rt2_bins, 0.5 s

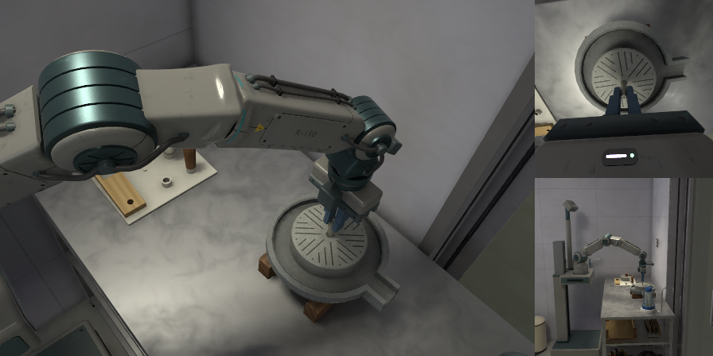R 650 -276 151, -1 0 -100, 1 -100 0, 11. Base. Camera 235 -525 807, 45 46 -77, 76 -64 6

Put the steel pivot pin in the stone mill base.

0 128 128 118 128 128 128 255 128 128 128
